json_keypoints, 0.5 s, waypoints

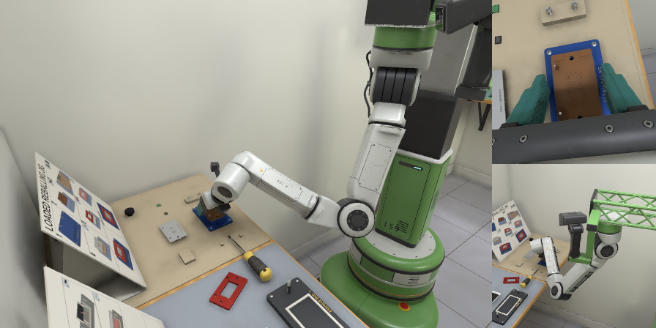R 711 -363 38, -13 -65 -75, -98 19 0, 67. Base. Camera 1189 316 630, -61 -64 -47, -71 70 -3
{"arm": {"points": [726.3, -284.6, 128.1, 753.8, -371.2, 38.3, 668.2, -354.3, 38.3]}, "base": [0.0, 0.0, 0.000]}

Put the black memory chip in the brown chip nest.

{"arm": {"points": [727.2, -284.9, 138.5, 754.6, -372.5, 49.8, 669.0, -355.8, 49.6]}, "base": [0.2, -0.3, 0.000]}
